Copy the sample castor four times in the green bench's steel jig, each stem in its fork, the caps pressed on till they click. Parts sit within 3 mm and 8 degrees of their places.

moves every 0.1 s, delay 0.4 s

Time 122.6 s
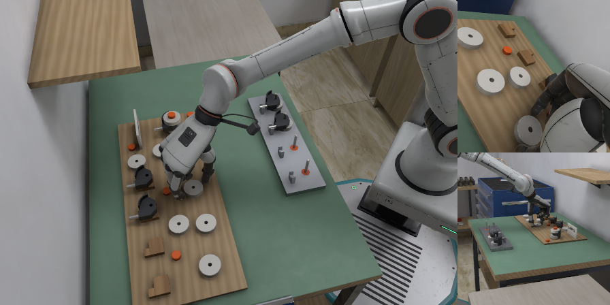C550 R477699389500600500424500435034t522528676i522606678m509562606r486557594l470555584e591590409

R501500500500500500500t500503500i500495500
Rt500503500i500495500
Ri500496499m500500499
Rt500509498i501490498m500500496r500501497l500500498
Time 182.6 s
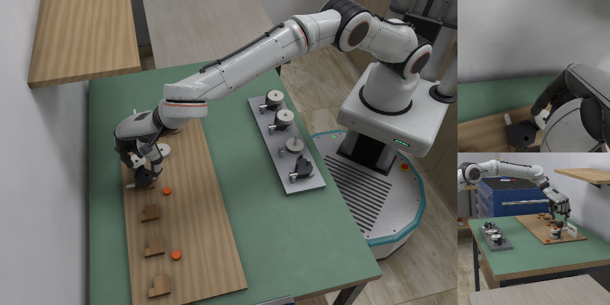C550 R444688396493599490416500554035t522527677i522606678m509562606r486557594l470555585e567617443

R500503500500498500500
R500507500500496500500
R500511500
R501512501
R501511501
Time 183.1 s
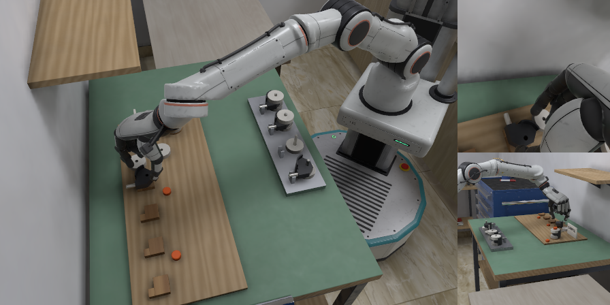C550 R444688397493599490416500554035t522527677i522606678m509562606r486557594l470555585e568617443

R501507500
R501503500
hold
hold
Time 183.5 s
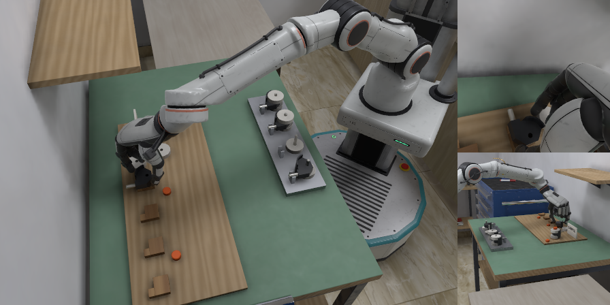C550 R444694397494599490414500551035t522527677i522606678m509562606r486557594l470555585e567617444

hold
Rt500505500i500495500
R501498501
Rt500505500i500494500
Rt499504500i499494500
Rt499504500i499494500
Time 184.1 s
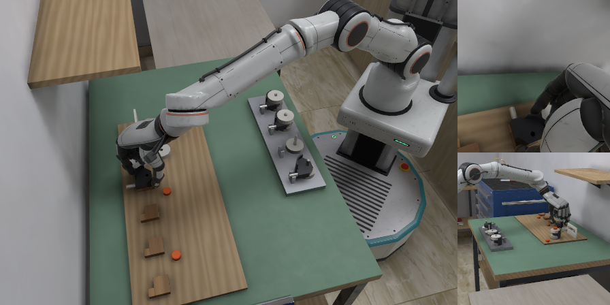C550 R444695396494599489414500551035t522527677i522606678m509562606r486557594l470555585e567617443

Rt500499500i500498500
Rt501506499i501492498m500500498r500500498l500500499
Rt502514497i502486496m500500495r500500496l501500496
Rt501520495i502482495r500500496
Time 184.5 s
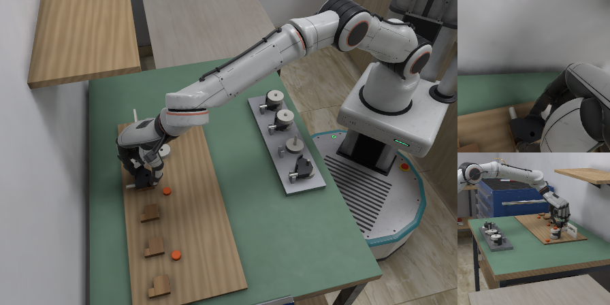C550 R444695397494599489414500551026t522533677i522599678m509562606r486557594l470555585e567617444

Rm500500495r500500496l501501496
Rt501519496i502482496m500500495r500500496l501501496
R501497500m500500496r500500496
R501490500m500500496r500501496l500501497
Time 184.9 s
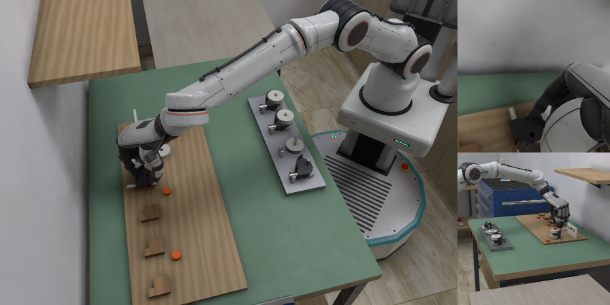C550 R444695397494599489414500551024t522534677i522596678m509562603r486557592l470555583e567617444

R502481501m500500496r499501496l500501497
R506470502m500500496r499501496l500501497
R512464503m500501496r499501496l500501497
R525465507
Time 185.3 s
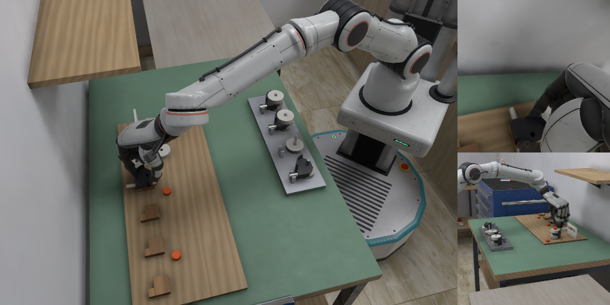C550 R444695396494599489414500551023t521535676i522596678m509562596r486557586l470556578e567617444

R539472511m500502498r500502498l500501498
R548482514
R552492515
R553498515r499502499l500501500
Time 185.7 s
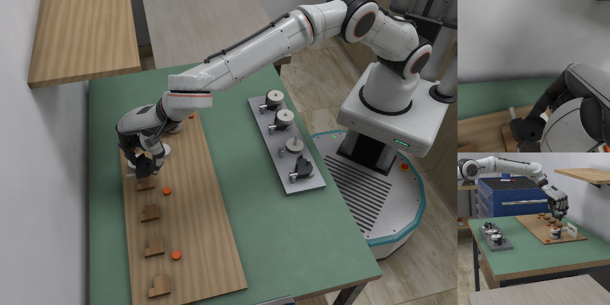C550 R446684397494599489414500551023t521535676i522596678m509562591r486558582l469558574e570613445

R553499515
R554499515501501498500
R553500515
R552500515
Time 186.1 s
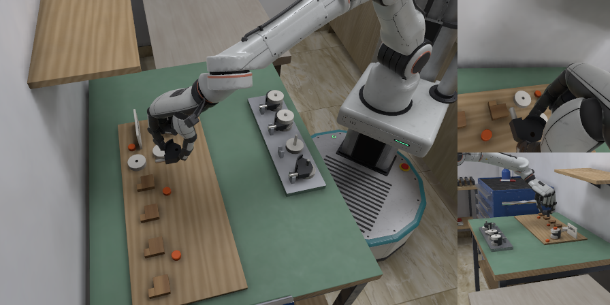C550 R468676403493599489414499551024t521535676i522596678m509564589r486560580l469559572e586595452

R553499515
R554499515
R554499516
R553500516
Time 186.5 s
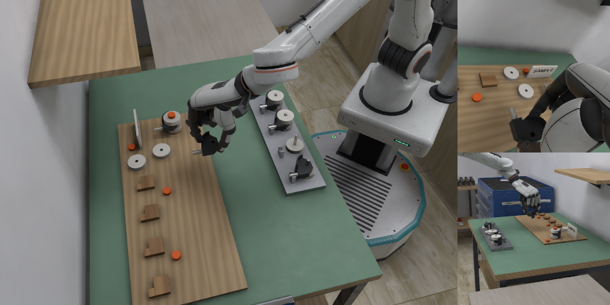C550 R491676409493599489414499552024t521535676i522596678m509564589r485561579l468560572e603583461

R552500515
R552500515501501498500
R550500514
R544503513
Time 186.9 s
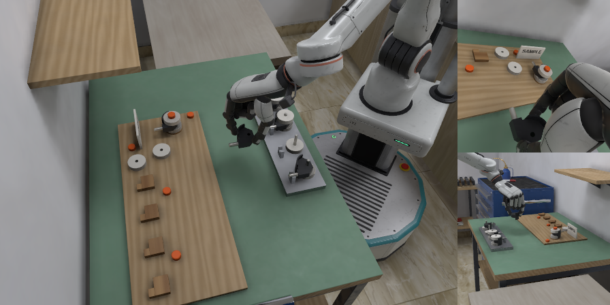C550 R514676415492599489414499552024t521535676i522596678m509564589r485561579l468560572e620577472

R536506511500500498500
R525510507
R514511504
R506508501
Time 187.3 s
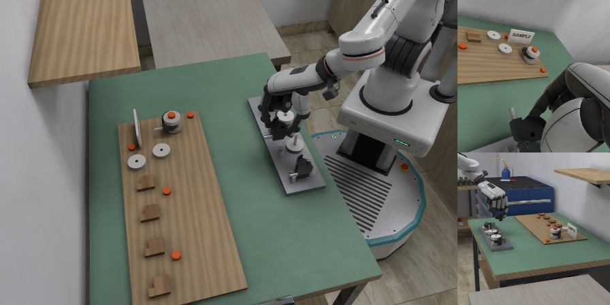C550 R536676421492599489415499553024t521535676i522596678m509564589r485561579l468560572e634576485

hold
hold
hold
hold
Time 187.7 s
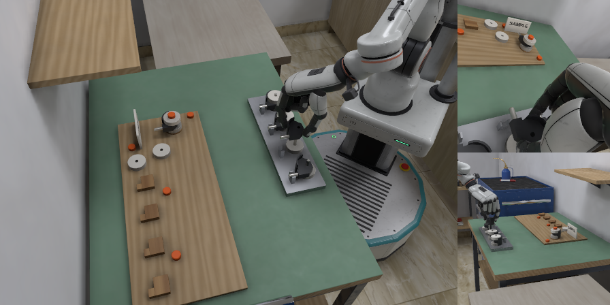C550 R546680423493599489415500552024t521535676i522596678m509564589r485561579l468560572e639577492

hold
hold
R499500500
hold
hold
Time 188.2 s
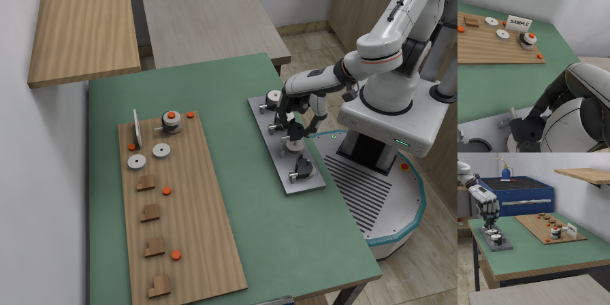C550 R546680423494599489415500552024t521535676i522596678m509564589r485561579l468560572e639577492

hold
R499504501
R499508501
R499509502500499500500
R499507502
R499505502
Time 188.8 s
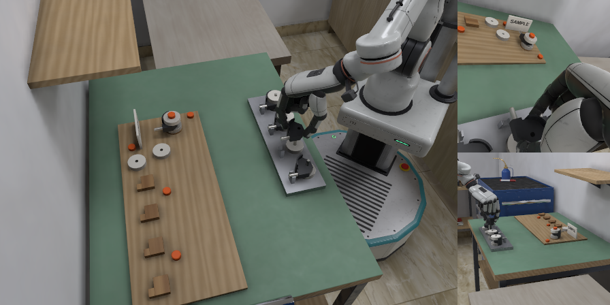C550 R546681423494599489415500552024t521535676i522596678m509564589r485561579l468560572e639577491

R500503501
R500501500
R500500500
hold
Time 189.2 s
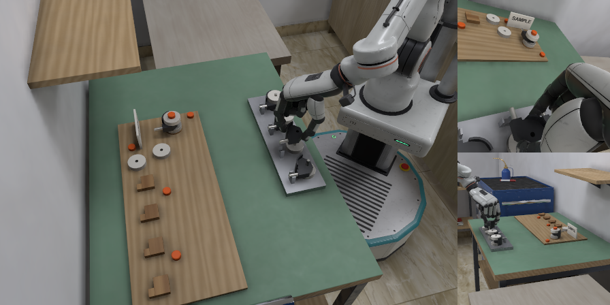C550 R545685424494599490414500552024t521535676i522596678m509564589r485561579l468560572e638577490

hold
R500504500
R500509500
R500512501
R500513501
R501512501
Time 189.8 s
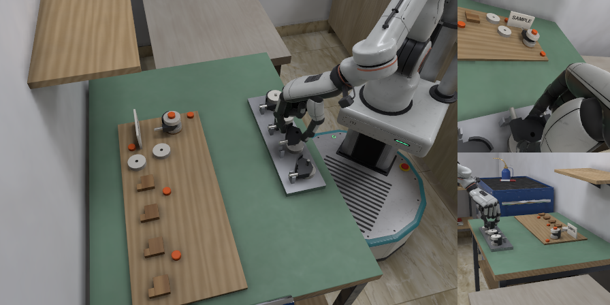C550 R545685424494599489414500552024t521535676i522596678m509564589r485561579l468560572e638577490

R501510500
R500507500
R500504501
R500501501
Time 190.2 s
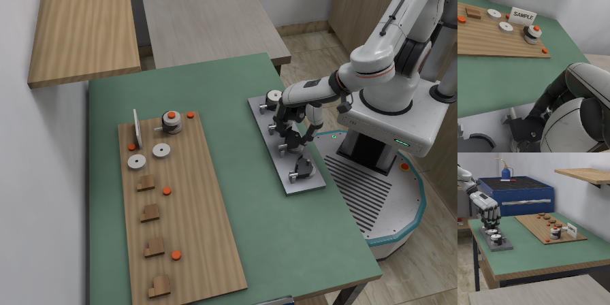C550 R545690424494599490414500552024t521535676i522596678m509564589r485561579l468560572e636576488

hold
hold
R500500500t500509498i501491498
R500500500500501500500t499500500i500499500
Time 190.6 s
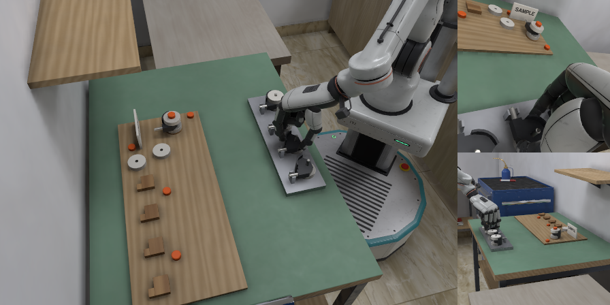C550 R545694424494599489414500552024t521535676i522596678m509564589r485561579l468560572e635576486

Rt500499500i500501500
R500499500t500499500i500501500
R500491501t500498500i500502500
R498481500500499500500t500498500i500502500
R489473500500496500500t500494500i500507500m500499506r500498505l501497503
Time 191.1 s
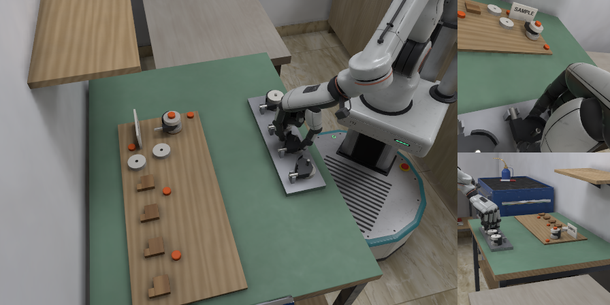C550 R545694424494599489415500552026t521533677i521598678m509564589r485561579l468560572e634576486

R479472499501492500500t500495500m500499508l500498503
R467479499501487500500m500500508r500497509l500499506
R458488498501483500500m500500508r500499506l501499504
R456495498501482501500m500499507r500500505l502497505
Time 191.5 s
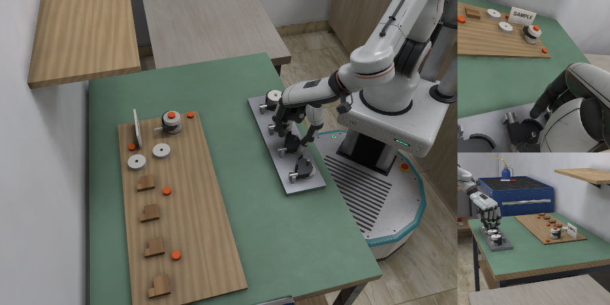C550 R544688423494599489414500551029t521531676i521600678m509564590r485561579l468560572e636576488

R459498498501482502500m499499505r500500503l501499505
R462499499501482502500r500500503l501500505
R463500499501482502500m500500501r500500503l501500503
R464500499500482502500m500500501r500499502
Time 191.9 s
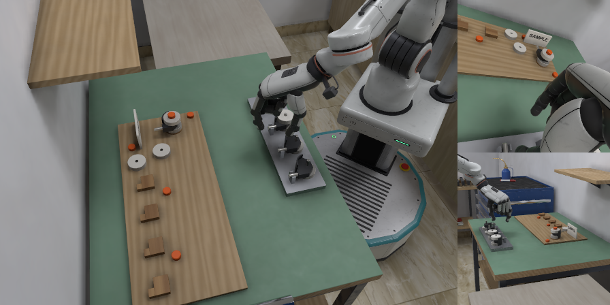C550 R529681423497599490405501532036t521527676i521606678m509563601r485558589l469557579e636576486

R465499499500482502500t500501500
R467499500500483503500
R470499500500484502500
R471499499500484502500
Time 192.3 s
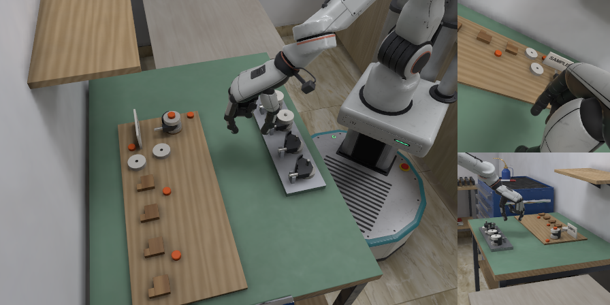C550 R513681423500600492400500504036t521527676i521606678m509562605r486558593l470555584e629576480

R471500499500485502500
R471500499500485502500
R469500499500483501500
R468500499500483501500
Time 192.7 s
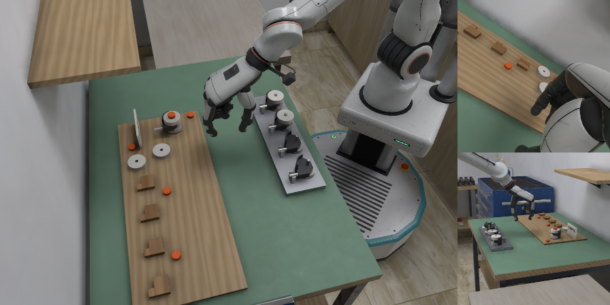C550 R499680422501600494402499478035t521528676i521606678m509562605r486557594l470555584e618577476

R467501498500483501500
R466500498501482501500
R464500497501481501500
R462502497500482501500
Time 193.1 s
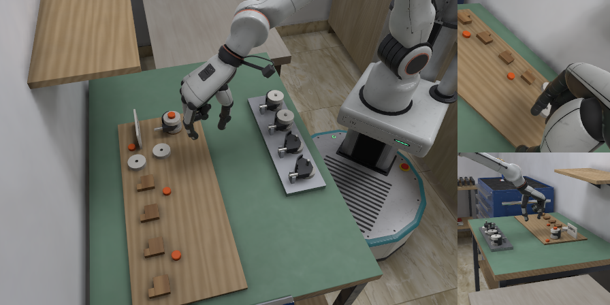C550 R485680422501600496411499454035t521528676i521606678m509562605r486557594l470555584e606580474

R461508497500482500500
R464515498500483500500
R471524499500485501500
R479528499499488501500
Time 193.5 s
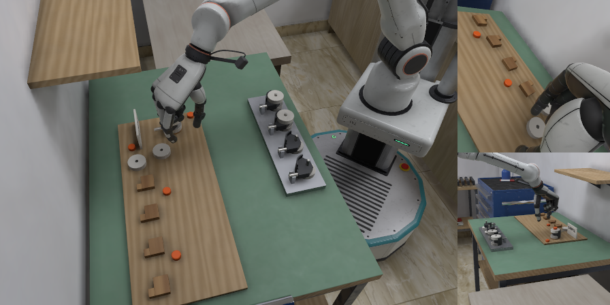C550 R469680422501600499427500431035t521528676i521606678m509562605r486557594l470555584e589588472

R490525499499493501500
R497517499499497501500
R501507500
hold
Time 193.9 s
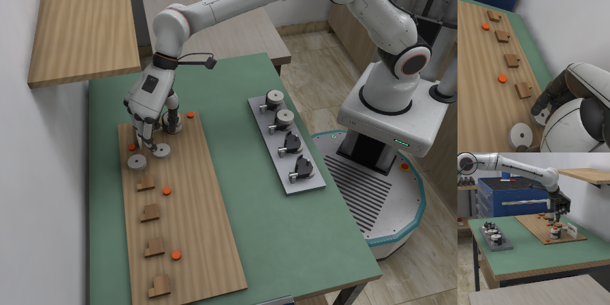C550 R455688422501600501446501416035t521528676i521606678m509562605r486557594l470555584e569603471

hold
hold
hold
hold
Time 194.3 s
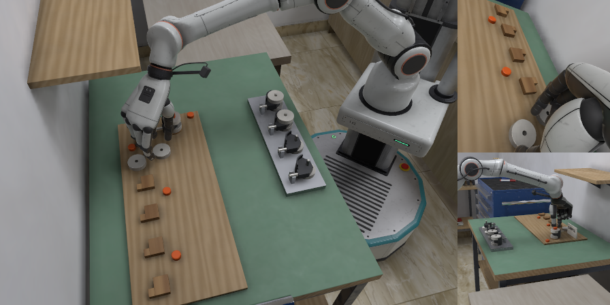C550 R452694421500600500451500413035t521528676i521606678m509562605r486557594l470555584e564609470

R503498500
hold
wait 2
R502504501
R502508501
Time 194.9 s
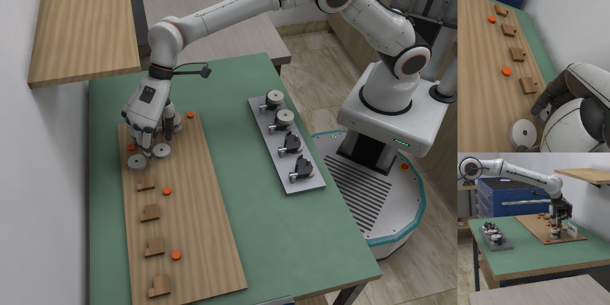C550 R453694421500600500450500413035t521528676i521606678m509562605r486557594l470555584e564608470

R502510501
R501507501
R501503501
hold
hold
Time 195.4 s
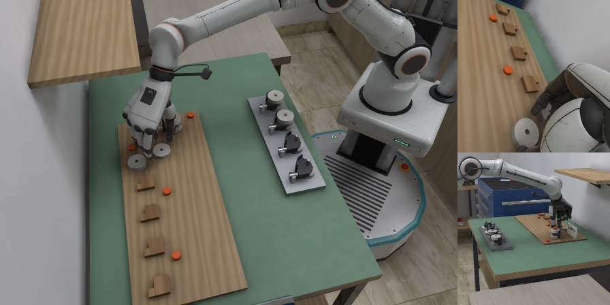C550 R453696421500600500450500413035t521528676i521606678m509562605r486557594l470555584e564608470

R502500501t500505500i500494500
hold
R502500501501500500500t500504500i500493499
Rt500504500i500493499
Ri500494500
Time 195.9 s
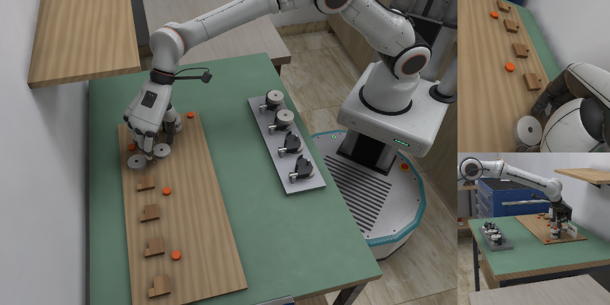C550 R453699422500600500450500413035t521528676i521606678m509562605r486557594l470555584e563609470

Rt500504500
Rt500502499i500497499
Rt501509498i501490497m500500497r500501497l500501497
Rt502516497i502483496m500500495r500500496l501500496
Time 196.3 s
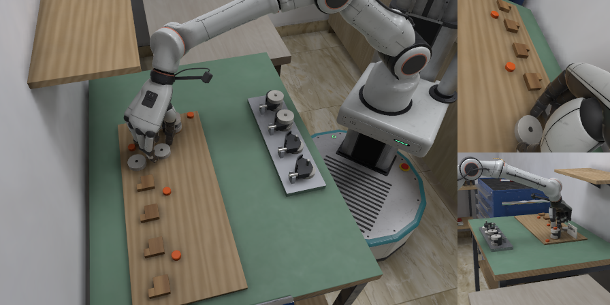C550 R453699422500600500450500413027t521533677i522601678m509562605r486557594l470555584e564609470

Rt502518496i502483496r500500496l501501496
Rt501518496i502482496m500500495r500500496l501501496
R501498501m500500496r500501496
R501492501m500500496r500501496l500501497
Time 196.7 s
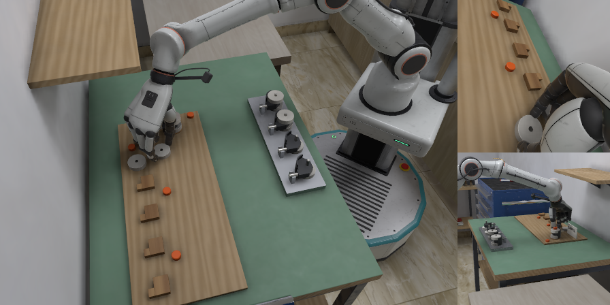C550 R453699422500600500450500413024t521535676i522599678m509562604r486557593l470556584e564609470

R502482500m500500496r500501496l500501497
R505471499m500500496r500501496l500501497
R510465498m500500496r500501496l500501497
R523464496m500501496l500501497
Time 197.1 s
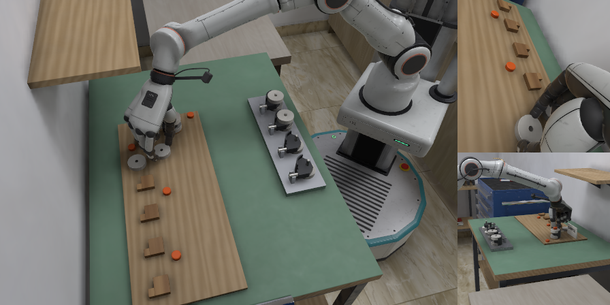C550 R453699422500600500450500413023t522536676i522598678m509562598r486557587l470557578e564609470

R536469493r500502498l500501498
R546479491m500502498
R551491491500501499500
R553497491r499501499
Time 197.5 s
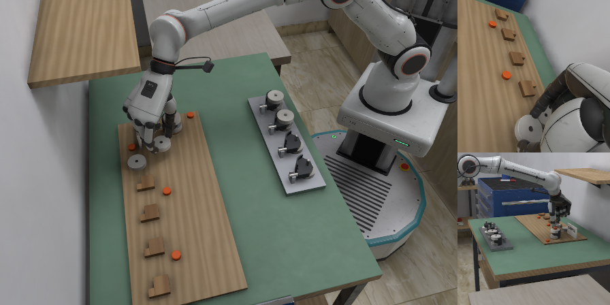C550 R455688422500600500450500413023t522536676i521598678m509562592r486559582l469558574e567605471

R553498490
R554499491
R553499491501501499500
R552499491
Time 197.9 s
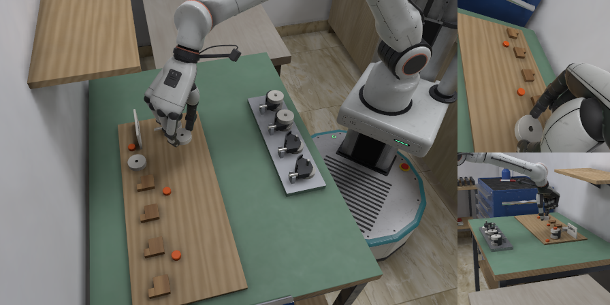C550 R473680418499600500449500414024t522536676i521598678m509564589r486560580l469559572e583591471

R553499490
R553499491500500499500
R552499491
R551499491500501499500
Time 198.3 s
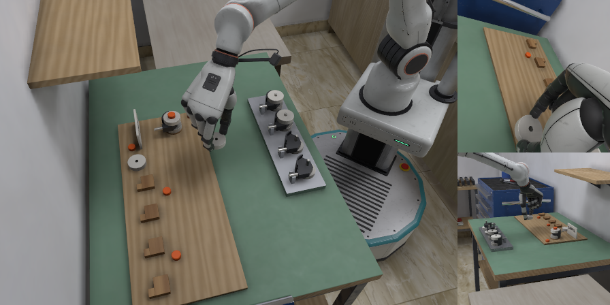C550 R496679413499600500448500414024t522536676i521598678m509564589r485561580l469559572e602582473

R552499490
R551499491
R548499491500500499500
R543500492
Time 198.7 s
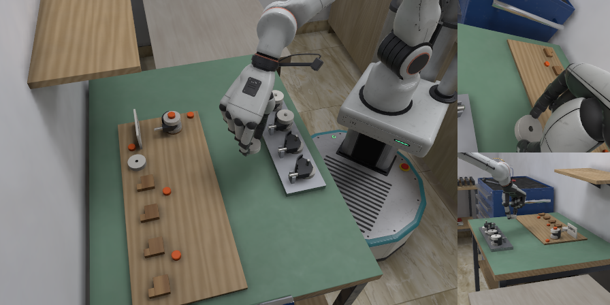C550 R518679409499600500447500415024t522536676i521598678m509564589r485561580l469559572e620577477

R537501494
R526503496
R516504497
R507503498
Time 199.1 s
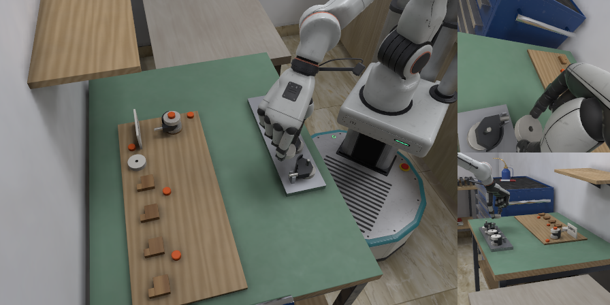C550 R540679404499600500446499416024t522536676i521598678m509564589r485561580l469559572e636576485

hold
R500500500500500499500
hold
R500500501
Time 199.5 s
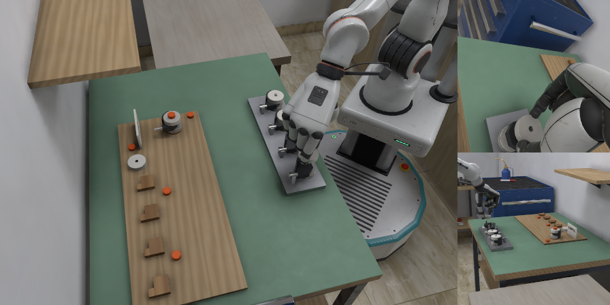C550 R553681402499600500446500416024t522536676i521598678m509564589r485561580l469559572e642577490

R501504501
R501509502
R500509501
R498506500
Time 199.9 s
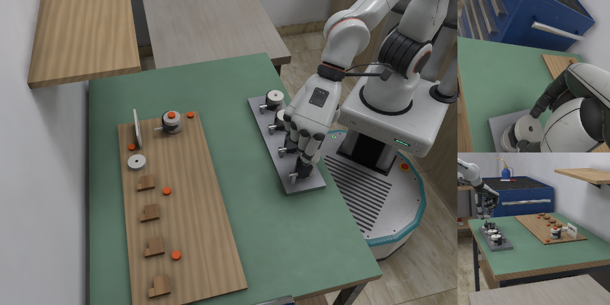C550 R553681401500600500446500416024t522536676i521598678m509564589r485561580l469559572e642577490

R498505500t500517496
R499504500
R501502500
hold
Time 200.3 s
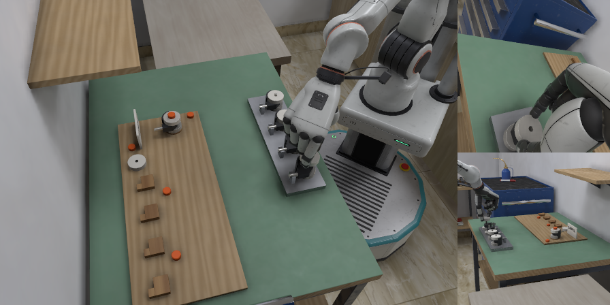C550 R553684402500600500446500416024t522536676i521598678m509564589r485561580l469559572e641577489

hold
hold
hold
R499500501
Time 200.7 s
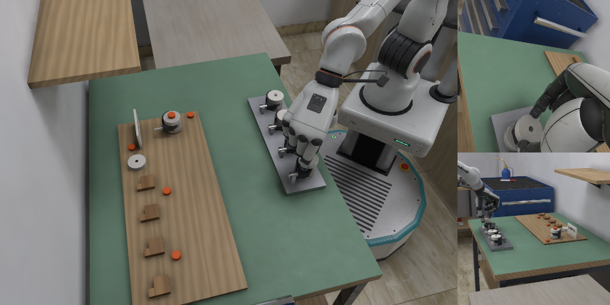C550 R553686402500600500446500416024t521536676i521598678m509564589r485561580l469559572e640577488

hold
R499500501
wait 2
R500505500
R500510500
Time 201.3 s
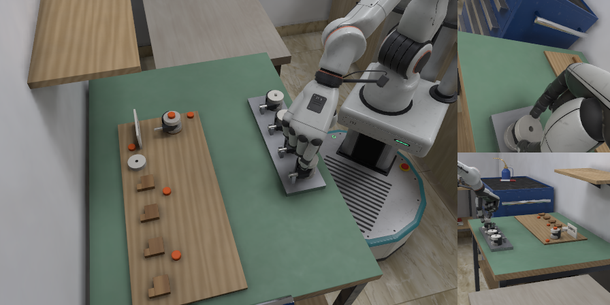C550 R553686402500600500446500416024t521536676i521598678m509564589r485561580l469559572e640577488

R500510501
R500507501
R500504501
hold
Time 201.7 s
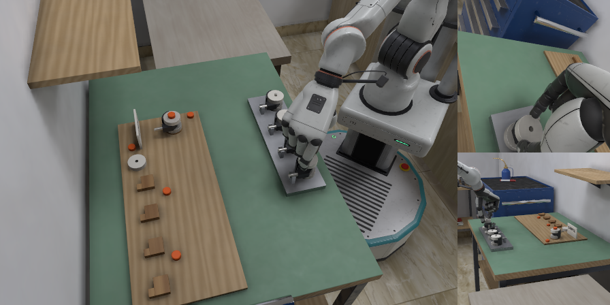C550 R553687402500600500446500416024t521536676i521598678m509564589r485561580l469559572e639577488

hold
R500502500t500509498i501491498
Rt500499500i500499500
Ri500501500
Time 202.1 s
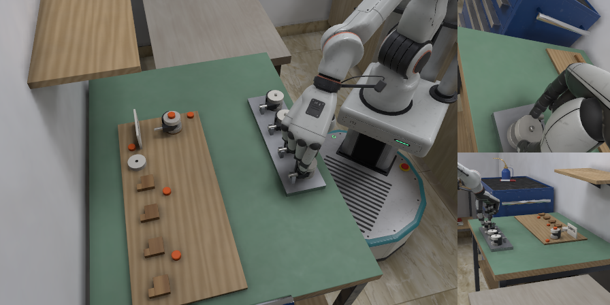C550 R553690402500600500446500416024t521536676i521598678m509564589r485561580l469559572e638576487

R500500501t500499500i500502500
R500493501t500499500i500503500
R497484501t500498500i500503500
R485478501500503500500t500494500i500505500m500498506r500500504l501498504
R471480502500506500500m500497510r500499506l500498504
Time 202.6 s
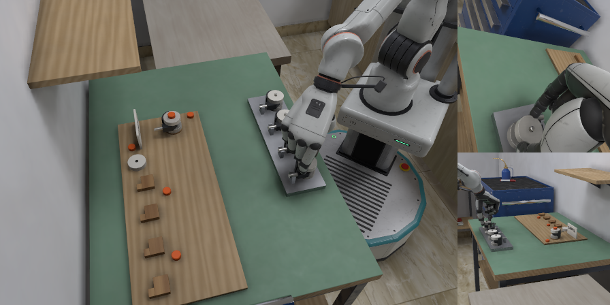C550 R553690402500600500446500416027t521534676i521599678m509564589r485561580l469559572e638576487

R458487503499510499500m500498511r501495507l501497508
R450494504499512499500m500500509r500498507l501499505
R446498504499514500500r500499507l501500504
R446500504499516501500m500500503l500500502
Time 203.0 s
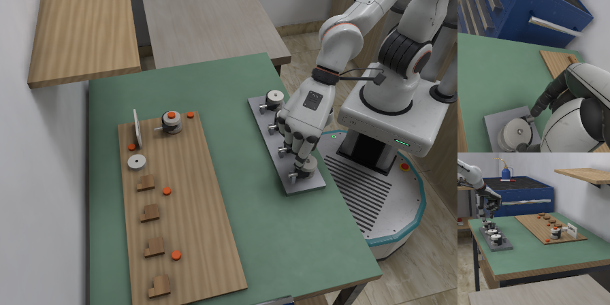C550 R548683402500600500444500417032t521529676i521604678m509563593r486560582l469558575e639577488

R446500505499518501500m500500502r500500503l500500502
R446499505499518501500l500500502
R448499504499518501500r500500501l501500502
R449500504499518502500
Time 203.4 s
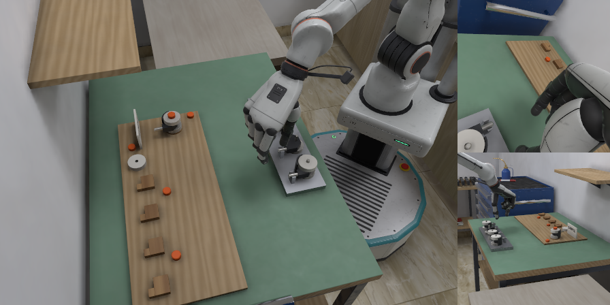C550 R527681404502600498429500429035t521527676i521606678m509562604r486557591l469556581e629576481

R450500504499518502500l501499501
R450499504499518502500
R449499504499519502500
R450499504499519502500
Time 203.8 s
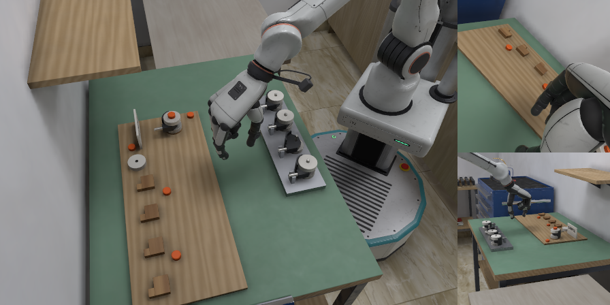C550 R506681406503600496415501448035t521527676i521606678m509562605r486557593l469556584e615578474

R449499504499518501500
R448499503499518501500
R447500504499518502500
R447500504499517502500
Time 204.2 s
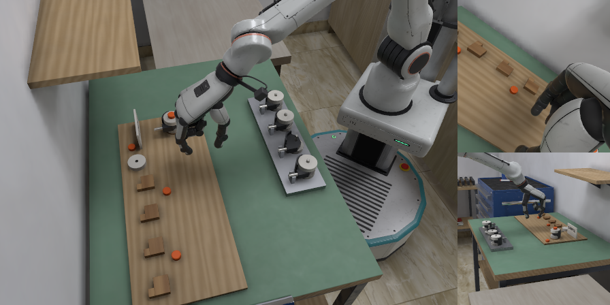C550 R481681409502600493403500477035t521527676i521606678m509562605r486557594l470555584e601583468

R448504504499515502500
R451511503499514502500
R462520503499512504500
R476524502499509505500
